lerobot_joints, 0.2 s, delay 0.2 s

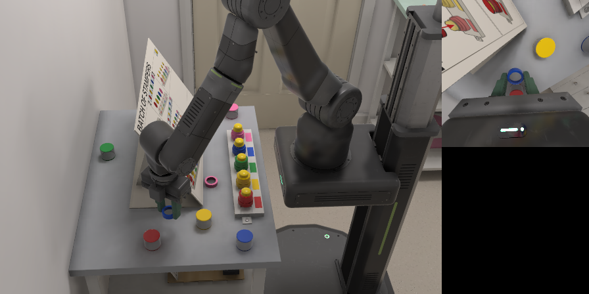R joints -33 44 97 -1 40 -22, 470 188 62, -1 -2 -100, -83 56 0, 35. Torso joints 469. Base. Camera 385 1047 1013, -4 -75 -66, -100 5 0
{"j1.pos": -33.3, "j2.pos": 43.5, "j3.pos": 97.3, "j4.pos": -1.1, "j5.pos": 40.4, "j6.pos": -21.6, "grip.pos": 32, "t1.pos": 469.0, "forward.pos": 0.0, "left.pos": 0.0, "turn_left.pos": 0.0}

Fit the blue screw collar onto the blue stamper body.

{"j1.pos": -36.6, "j2.pos": 33.3, "j3.pos": 111.4, "j4.pos": -3.1, "j5.pos": 36.5, "j6.pos": -55.0, "grip.pos": 25, "t1.pos": 468.9, "forward.pos": -0.1, "left.pos": 0.1, "turn_left.pos": 0.0}
